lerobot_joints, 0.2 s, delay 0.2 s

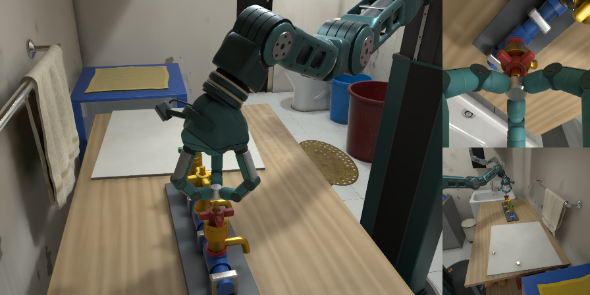R joints -17 68 43 -14 -73 -160, 709 171 161, -1 -1 -100, -100 5 1, 14, tips 0 -16 135, 13 8 135, -13 8 135. Torso joints 633. Base. Camera 968 602 504, -47 -75 -46, -85 53 0
{"j1.pos": -17.5, "j2.pos": 67.9, "j3.pos": 42.9, "j4.pos": -13.6, "j5.pos": -73.4, "j6.pos": -160.4, "grip.pos": 10, "thumb_x.pos": 0.0, "thumb_y.pos": -15.6, "thumb_z.pos": 135.2, "index_x.pos": 13.4, "index_y.pos": 7.7, "index_z.pos": 135.2, "middle_x.pos": -13.4, "middle_y.pos": 7.8, "middle_z.pos": 135.0, "t1.pos": 632.9, "forward.pos": 0.0, "left.pos": 0.0, "turn_left.pos": 0.0}

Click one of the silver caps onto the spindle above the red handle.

{"j1.pos": -17.5, "j2.pos": 66.9, "j3.pos": 41.4, "j4.pos": -14.0, "j5.pos": -71.1, "j6.pos": -159.8, "grip.pos": 8, "thumb_x.pos": 0.0, "thumb_y.pos": 6.9, "thumb_z.pos": 116.2, "index_x.pos": -16.1, "index_y.pos": -9.3, "index_z.pos": 100.7, "middle_x.pos": 15.5, "middle_y.pos": -9.2, "middle_z.pos": 102.5, "t1.pos": 632.9, "forward.pos": 0.0, "left.pos": 0.0, "turn_left.pos": 0.0}
